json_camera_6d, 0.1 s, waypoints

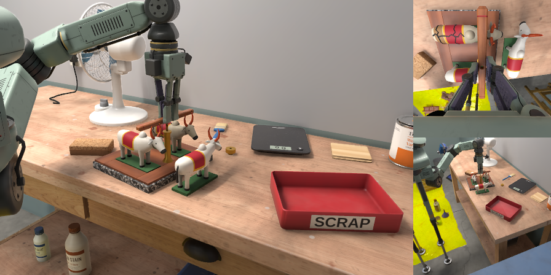R -98 -59 874, -1 93 36, 78 23 -58, 15. Base. Camera 417, 2 -93 -36
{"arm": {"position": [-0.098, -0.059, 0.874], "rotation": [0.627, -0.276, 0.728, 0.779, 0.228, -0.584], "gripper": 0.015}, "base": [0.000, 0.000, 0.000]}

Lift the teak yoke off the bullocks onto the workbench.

{"arm": {"position": [-0.051, -0.068, 0.830], "rotation": [0.549, -0.297, 0.781, 0.836, 0.200, -0.512], "gripper": 0.008}, "base": [0.000, 0.000, 0.000]}
